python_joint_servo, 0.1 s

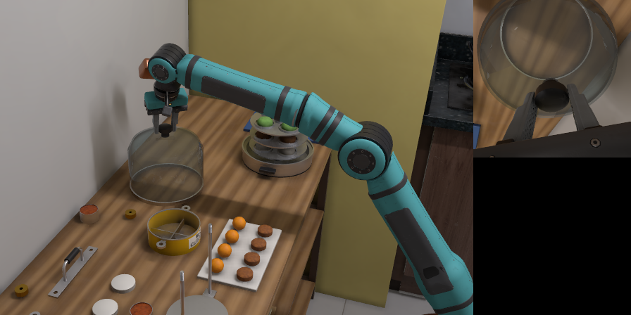R joints 17 30 50 -12 90 49, 917 -308 194, 10 -24 -97, 92 38 0, 39. Camera 660 1252 1019, 3 -86 -50, -100 -5 3
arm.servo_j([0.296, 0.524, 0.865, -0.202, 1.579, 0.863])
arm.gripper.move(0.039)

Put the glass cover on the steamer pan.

arm.servo_j([0.299, 0.536, 0.800, -0.202, 1.630, 0.850])
arm.gripper.move(0.029)
